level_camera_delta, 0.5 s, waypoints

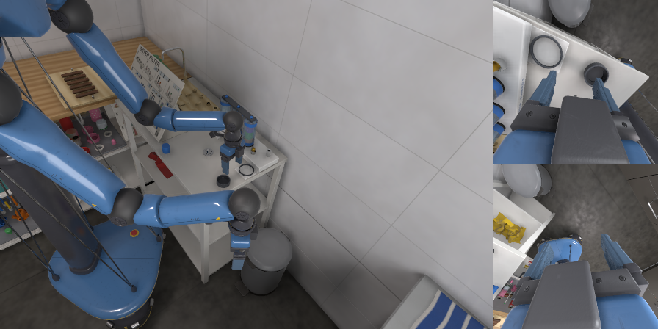R 53 774 400, 0 100 0, 4 0 -100, 94. L 32 864 815, 5 100 -4, -62 1 -79, 72. Base. Camera 931, 8 72 69, 99 -11 0

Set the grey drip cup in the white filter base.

R500500500 L468517461495480494500 B500500500
